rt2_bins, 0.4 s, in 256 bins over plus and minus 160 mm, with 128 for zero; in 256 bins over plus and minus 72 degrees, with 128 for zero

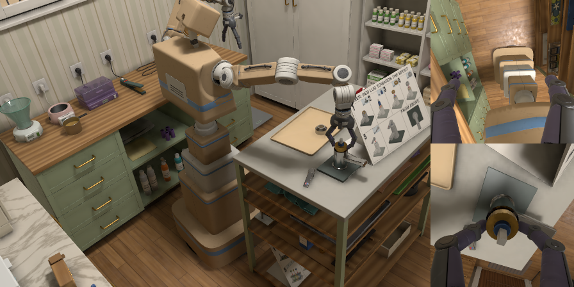R 208 -746 973, -1 0 -100, 46 -89 0, 41, tips 0 -29 146, 0 29 146. L 322 128 1147, 0 0 -100, 0 -100 0, 126, tips 0 75 146, 0 -74 147. Base. Camera -876 -1661 2035, 39 71 -58, 81 -56 -14

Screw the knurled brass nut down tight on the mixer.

0 128 128 128 128 128 134 168 128 112 132 128 150 134 128 128 128 128 128 128 0 128 128 128 128 128 128 128 128 128
